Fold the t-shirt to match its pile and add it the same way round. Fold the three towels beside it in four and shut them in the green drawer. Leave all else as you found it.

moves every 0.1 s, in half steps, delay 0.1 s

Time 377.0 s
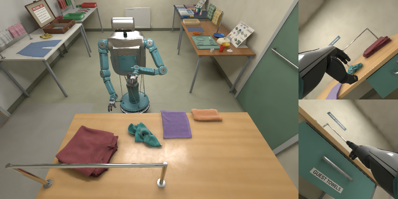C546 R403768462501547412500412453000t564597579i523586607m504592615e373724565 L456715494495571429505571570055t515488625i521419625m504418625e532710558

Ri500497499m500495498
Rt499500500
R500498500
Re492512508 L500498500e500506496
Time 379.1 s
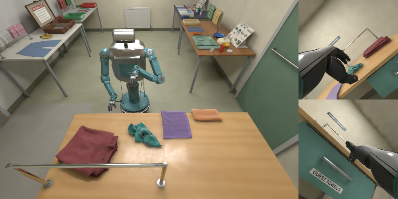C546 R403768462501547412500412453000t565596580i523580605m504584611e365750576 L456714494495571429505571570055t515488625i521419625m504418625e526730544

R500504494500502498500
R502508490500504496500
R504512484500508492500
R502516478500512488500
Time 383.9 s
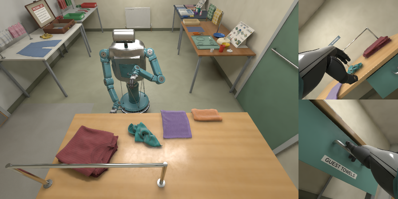C546 R403786450495549413482414453000t565596580i524582606m504584611e380745556 L456715494495571429505571570055t515488625i521419625m504418625e527730544

R499500534i499496498
R499500536
R499500538i499496497
R499500542i499495497
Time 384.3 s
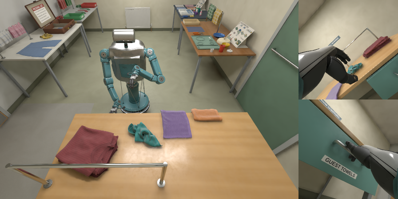C546 R403786454495549413482414453000t565596580i523582606m505585611e378747560 L456715494495571429505571570055t515488625i521419625m504418625e527730544

R499500546
R499500550m499499500
R499500554
R499500558
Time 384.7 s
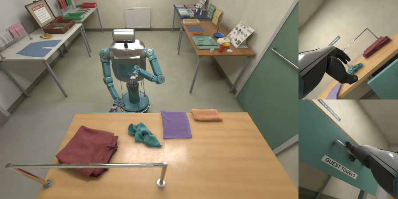C546 R403786463495549413482414453000t565596580i523581605m505584611e375750569 L456715494495571429505571570055t515488625i521419625m504418625e527730544

R499500558e489510552
R499500556
R499500556
R499500556i499495498
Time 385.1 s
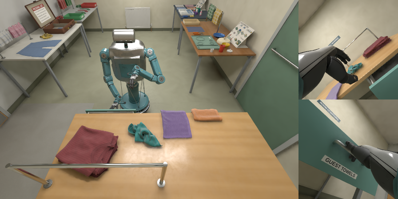C546 R403786473495549413482414453000t565596580i523581605m504584611e372751579 L456715494495571429505571570055t515488625i521419625m504418625e527730544

R499500558
R499500558m501500500
R499502558i500496498
R499502556
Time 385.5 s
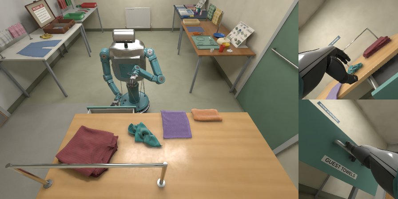C546 R403786483495549413482414453000t565596580i523580605m505584611e369751587 L456715494495571429505571570055t515488625i521419625m504418625e527730544

R499500556
R501500556m499500500
R501500556
R499500554
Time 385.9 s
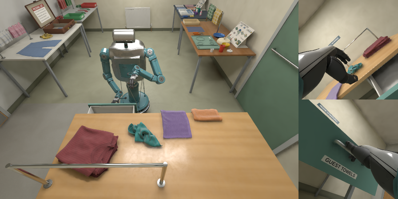C546 R403786492495549413482414453000t565596580i523581605m505584611e367751593 L456715494495571429505571570055t515488625i521419625m504418625e526730544

R499500548
R499500544
R499500540
R499500534
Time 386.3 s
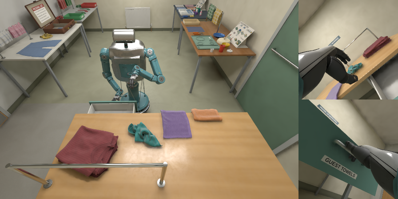C546 R403786501495549413482414453000t565596580i523581605m504584611e365750600 L456715494495571429505571570055t515488625i521419625m504418625e526730544

R501500530
R501500526i499496499m501500500
R500500522
R500502518
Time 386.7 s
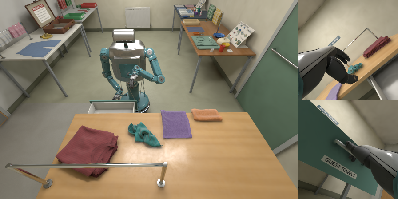C546 R403786504495549413482414453000t565596580i523581605m505584611e364749602 L456715494495571429505571570055t515488625i521419625m504418625e526730544

hold
Rm499500500
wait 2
R500500512
R500500516
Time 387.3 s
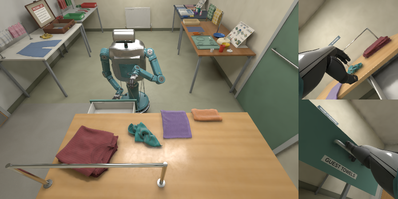C546 R403786505495548413482414453000t565596580i523581605m505584611e364749602 L456715494495571429505571570055t515488625i521419625m504418625e526730544

R500502520
R500502522i499495498
R500502522
R500502522
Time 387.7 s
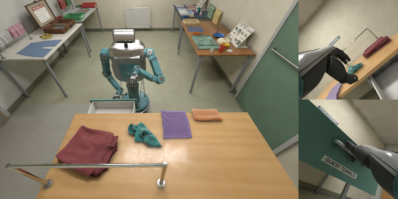C546 R403786507495548413482414453000t565596580i523581605m504584611e364749603 L456715494495571429505571570055t515488625i521419625m504418625e526730544

R500502522
R500502522m501500499
R500502522
R500502522
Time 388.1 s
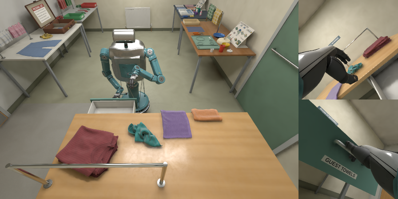C546 R403786510495549413482414453000t565596580i523581605m505584611e363748605 L456715494495571429505571570055t515488625i521419625m504418625e526730544

R500502522
R500502522m500500501e504496514
R500502522
R500502522
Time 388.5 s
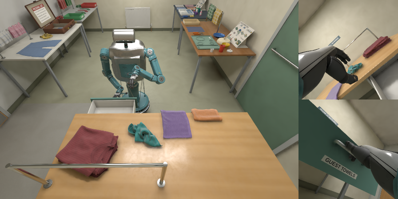C546 R403786512495549413482414453000t565596580i523581605m505584611e363747608 L456715494495571429505571570055t515488625i521419625m504418625e527730544

R500502522
R500502522
R500502522
R500502522
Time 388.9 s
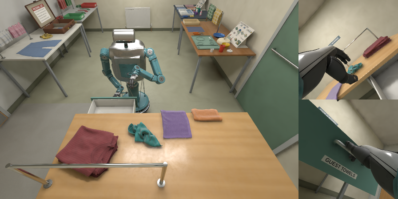C546 R403786514495549413482414453000t565596580i523581605m505584611e363747609 L456715494495571429505571570055t515488625i521419625m504418625e527730544

R500502520
R500502520i499495497
R500502522
R500502522
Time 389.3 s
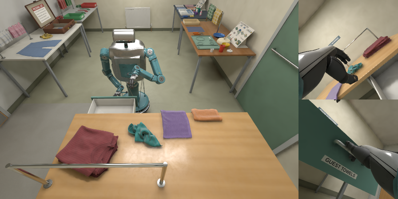C546 R403786517495549413482414453000t565596580i523581604m505584611e362747610 L456715494495571429505571570055t515488625i521419625m504418625e527730544

R500502522
R500502522i499496499
R500502522
R500502522
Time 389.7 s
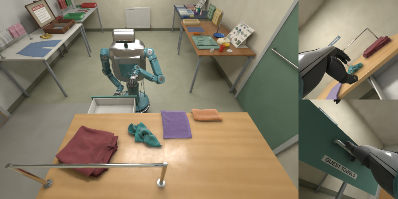C546 R403786520495548413482414453000t565596580i523581604m505584611e362746612 L456715494495571429505571570055t515488625i521419625m504418625e527730544

R500502522i500495499
R500502522
R500502522
R500502522m499500500
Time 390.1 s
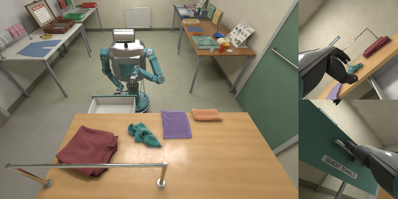C546 R403786522495549413482414453000t565596580i523581605m505584611e361745613 L456715494495571429505571570055t515488625i521419625m504418625e527730544

R500502522
R500502522
R500502522
R500502522m500499499
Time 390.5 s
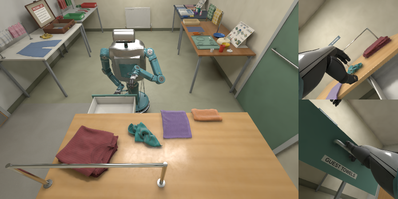C546 R403786525495548413482414453000t565596580i523581605m505585611e361745614 L456715494495571429505571570055t515488625i521419625m504418625e527730544

R500502522
R500502522
R500502518
R500502514
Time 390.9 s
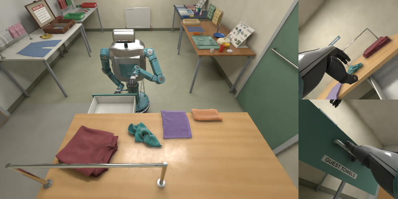C546 R403786527495548413482414453000t565596580i523581605m505584611e361744615 L456715494495571429505571570055t515488625i521419625m504418625e527730544

hold
hold
R500498508496500500500i499494499m500500501
R500494506494500500500
R500490506
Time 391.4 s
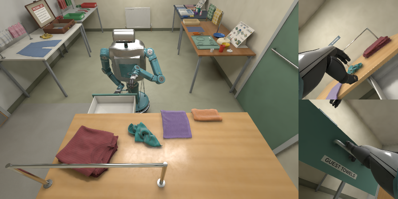C546 R403785527495548412482413454000t565596580i523579605m505584611e361744616 L456715494495571429505571570055t515488625i521419625m504418625e527730544

R500484506494500500500
R500478508i499498498
R500474508
R502474510i499500497
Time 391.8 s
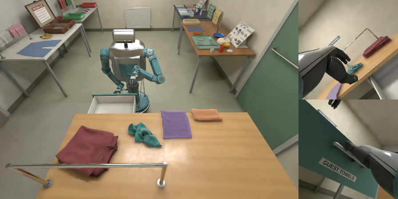C546 R403782526495547412482413454000t565596580i522577606m505584611e359743616 L456715494495571429505571570055t515488625i521419625m504418625e527730544

R502474510i500501497
R500478510i500500498
R500482502i501501499
R500486500i501502501
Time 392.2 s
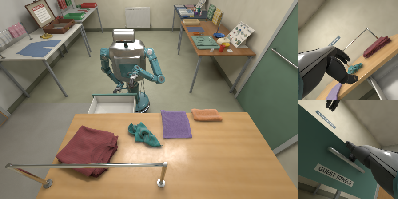C546 R403777528495546411482412456000t565596580i522578603m505584611e358742618 L456715494495571429505571570055t515488625i521419625m504418625e527730544

R500488500i501502502
hold
Ri500501501
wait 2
R500496500 L500502500
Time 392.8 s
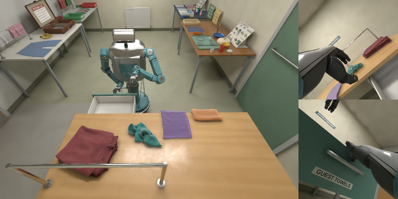C546 R403776528495546411482412456000t565596580i523580605m505584611e357742619 L456715494495571429505571570055t515488625i521419625m504418625e527730544

R500492500e494496494 Le504494506
R500484500e488488488 L500502500e508486512
R500476500e488482488 Le512478518
R500472500e490476490 Le514472522
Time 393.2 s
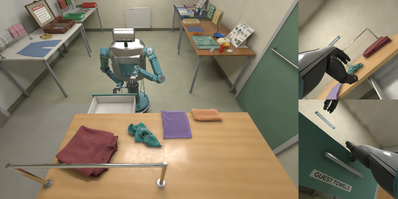C546 R403773528495545411481412456000t565596580i523580605m505584611e356741618 L456715494495571429505571570055t515488625i521419625m504418625e527728545

R500466500e492470492 Le513468526
R500464500e492466494 Le511464526
R500462500e494466494 Le511462526
R500462500e496464496 Le509462526
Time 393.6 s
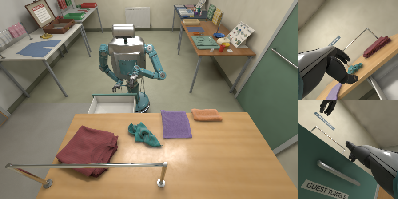C546 R403765528495545411481412456000t565596580i523580605m505584611e354734616 L456715494495571429505571570055t515488625i521419625m504418625e530721551

R500462500e496464496 Le508464524
R498466500e496468496 Le506466520
R500472500e498472498 L500500500e504472516
R500478500e498478498 Le502478512
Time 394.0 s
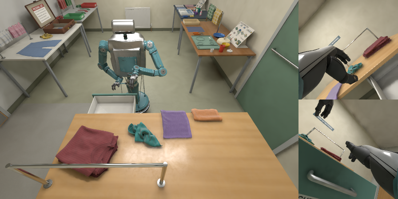C546 R403757528495546411482412456000t565596580i523580605m505584611e353725615 L456715494495571429505571570055t515488625i521419625m504418625e532712556

R500484500e498484498 L500498500
R500490500e498492496
hold
R500500500
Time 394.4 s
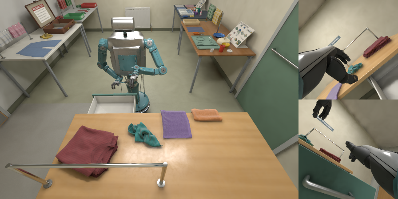C546 R403755528495546411482412456000t565596580i523580605m505584611e353723614 L456715494495571429505571570055t515488625i521419625m504418625e532710558

hold
hold
R500482500504496502500
R498464498506494506500
R496450498510490508500 L500498502
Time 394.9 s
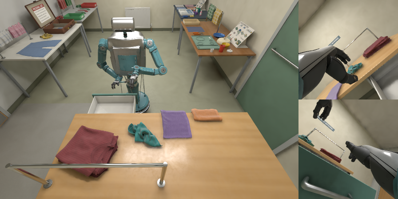C546 R403751528496548412484413453000t565596580i523580605m505584611e350722615 L456715494495571429505571570055t515488625i521419625m504418625e532710558

R496440496514488510500 L502498502
R498434494516486512500 L504500502
R500436490514484514500 L504500502
R502446482512486510500 L506500502
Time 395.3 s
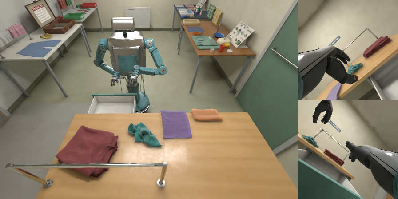C546 R402740527499556417495417444000t565596580i523580605m505584611e343718617 L457714494495571429505571570055t515488625i521419625m504418625e532710558

R505456470508488504500 L508502500498502500500
R511464450506490502500 L508506500496504502500
R517470434506492500500 L508508500494504502500
R521472424506492500500e515524438 L510508500
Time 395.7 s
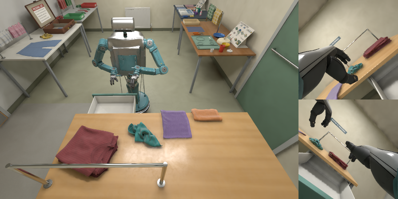C546 R404731519504561421504421439000t565596580i523580605m505584611e339717614 L458715495493569428506572569055t515488625i521419625m504418625e535709559

R524470422504492500500e515522428 L512510500496502500500
R527470431502492500500 L510512500494502500500
R529472441500492498500 L512512500492502500500
R533474451498492498500 L512510502492502502500
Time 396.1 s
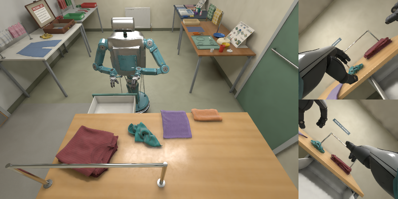C546 R411724502509563423508423437000t565596580i523580605m505584611e345723597 L461718495492565425507576565055t515488625i521419625m504418625e539709562

R533476459496494500500 L510510502492502502500
R529482469496496500500 L508510500494502500500
R522486476498496500500 L506506500496502500500
R514492488 L502502500
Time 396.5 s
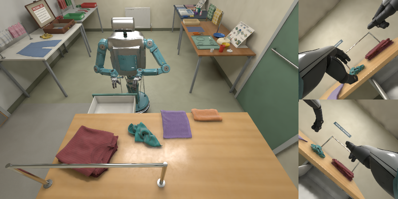C546 R417720495512562422509421439000t565596580i523580605m505584611e349724590 L463719495491562422507578562055t515488625i521419625m504418625e541708564

hold
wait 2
Rt502498502i500501503
Rt511480514i499506511m500503503
Rt506448532i499519517m500510508
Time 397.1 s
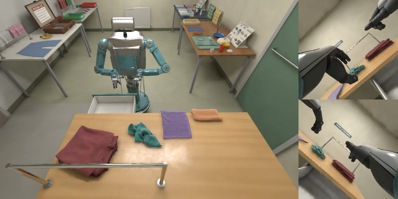C546 R418720494512562422510421439000t565595580i523581606m505584611e350725588 L463719495490562422507579561055t515488625i521419625m504418625e541708565

Rt480420542i498522515m500517512
Rt443413531i499517508m500517510
Rt444437514i499508502m500509505
Rt466471502i500501501m500505502
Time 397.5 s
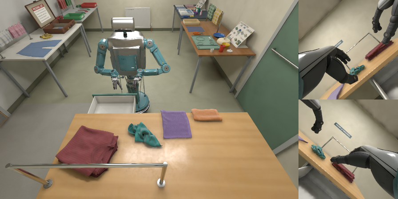C546 R418720494512562422510421439065t554522623i521605624m505601623e350725588 L463719495490562422507579561055t515488625i521419625m504418625e541708565

Rt489486496
Rt495494498m500502500
B501502500
B502507500
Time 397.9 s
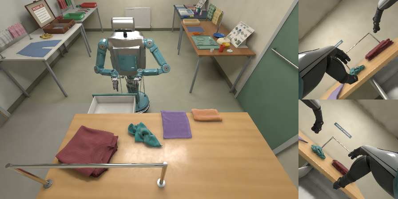C546 R418720494512562422510421439096t518490624i521605624m504606625e350725588 L463719495490562422507579561055t515488625i521419625m504418625e541708565

B504515500
B506524500
B508532499
B510539499
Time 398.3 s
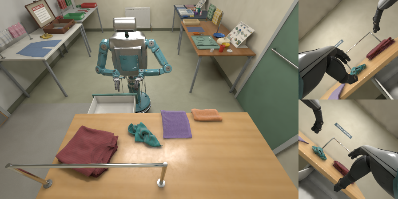C546 R426720492513562422510421439096t515487623i521605624m504606625e360725586 L470719493490562422507579561055t515488625i521419625m504418625e551708562

B511545499
B512551499
B514556499
B515560499
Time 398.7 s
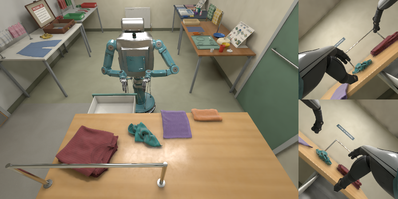C546 R443720488512562422510421439096t515488623i521605624m504606625e376725582 L488719489490562422508579561055t515488625i521419625m504418625e567708558

B516563499
B516565499
B517566499
B517566499
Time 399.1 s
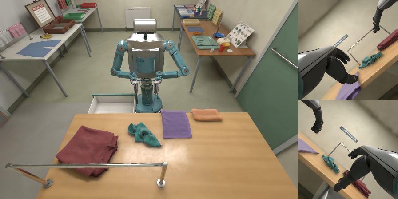C546 R471720482512562422510421439096t515488623i521605624m504606625e404725576 L516719482490562422508579561055t515488625i521419625m504418625e595708552

B516565499
B516563499
B515561499
B514557499
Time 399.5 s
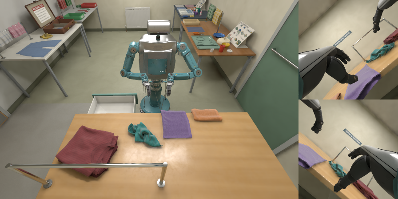C546 R504720474512562422509421439096t515488623i521605624m504606625e440725568 L548719474489562422508579561055t515488625i521419625m504418625e631708543

B513552499
B512546500
B510540500
B508534499
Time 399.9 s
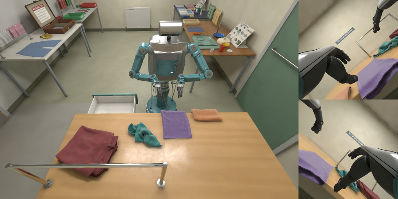C546 R524720469511562422509421439096t515488623i521605624m504606625e457725564 L569719469489562422508579561055t515488625i521419625m504418625e648708538

B507526499
B505518500
B502510500
hold
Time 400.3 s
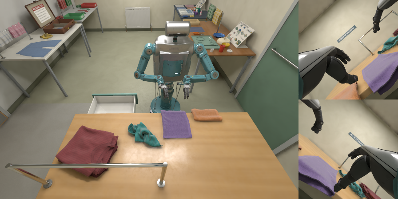C546 R537720466511562422509421439096t515488623i521605624m504606625e471725561 L581720466489562422508579561055t515488625i521419625m504418625e661708535

hold
hold
hold
hold
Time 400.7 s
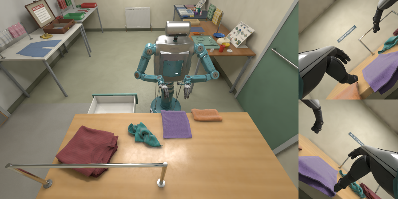C546 R536720466511562422509421439096t515488623i521605624m504606625e470725561 L581719466489562422508579561055t515488625i521419625m504418625e661708535

hold
R498508500498500500500t500502500i500496501m500497500 L498508500498500500500t500501500i500499500m500499500
R496518500494500498500t500505501i500494501m500494500 L496520500494500500500t500502500i500498500m500498500
R496528500490498498500t500505501i500494501 L492530500490502502500
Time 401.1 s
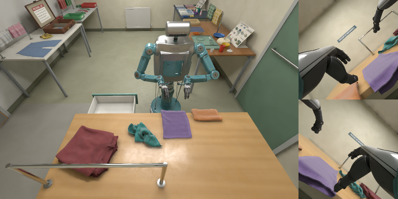C546 R536720466511561422509421440096t515488623i521605624m504605625e470725561 L581720466489561422508579561055t515488625i521418625m504418625e661709535

R494536498488498498500t500507502i500496501m500498501 L488536498488502502500t500503500i500498500m500498500
R492542496486498498500t500517503i500491502m500496501 L488542498488502502500i500498500m500498500
R492546496486498498500t500506500i500495500m500495500 L488546498486502502500t500503500i500497500m500498500
R492548498486498498500t500501499i500498499 L488546498484502502500m500498500
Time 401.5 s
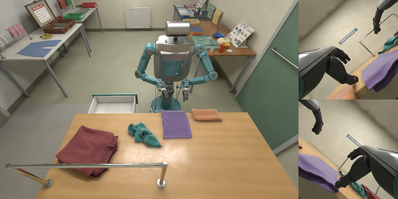C546 R535727465513554417509416447087t515497625i521597626m504600626e471725566 L579727465488554417508584554060t515491625i522416625m504416625e658712538

R492546496486498496500t500499499i500499499m500494500 L490546496484502502500t500503500i500497500m500497500e476514498
R492546494484498496500t500502499i500497499m500495500 L490546496486502502500m500498500
R490544492484498498500i500495500m500495500 L490546494486502502500t500503500i500498500m500497500
R490546490488498498500t500504500m500496500 L490550492488502502500
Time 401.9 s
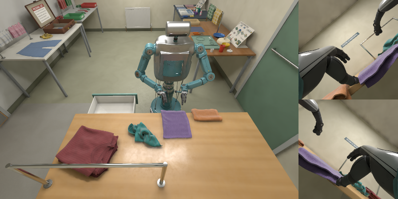C546 R533738464516543411507410458075t516502625i521591625m505592625e471725564 L576738464485543411507590542066t515494625i522413625m504413625e651717538

R490548486492500498500t500506500i500496500 L490550486490500502500t500503500i500497500m500497500
R492546480492500498500t499500500i500501500m499500500 L492546480492500502500
R494540474492500498500t500499500 L492538476494500502500
R498526470m500501500 L492526470496500500500
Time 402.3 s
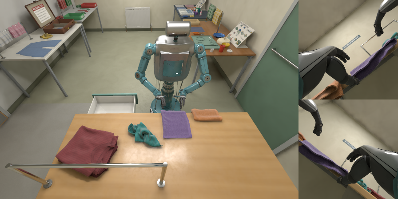C546 R531747461517537408507407464067t515506624i521588625m504590625e472725559 L575747461484536408506593536071t515496625i522410626m504410625e644719537

R502514466498500500500 L492514464498500500500
R504506462 L494506460
R504502460 L496502460
R504502464 L496502466
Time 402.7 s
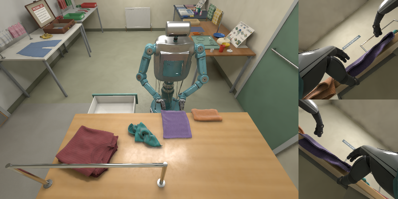C546 R532751454517534407506406467071t515504624i521590625m504590625e476725552 L573751454484534407506594533072t515497625i522410625m504410625e637720534

R504502474 L498502474
R502500486 L498500486
hold
L500500500
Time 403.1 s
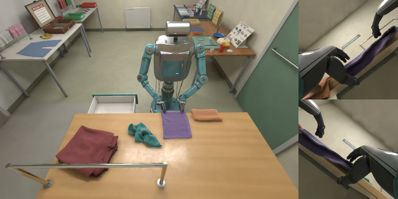C546 R532751448517534407506406467071t515504624i521590625m504590625e479725547 L572751448484534407506594534072t515497625i522410625m504410625e634719531

hold
Lt500499500i499502500m500501500
Rt500504500i500497500m500498500 L500498500t501497500
R500498502t500502500i500498500 L500496502t500499500m500502500
R498496502t500504500i500497500 L502496502m500501500
R498494502t500512500i500492500m500495500 L502496502t500494500i500504500m500503500
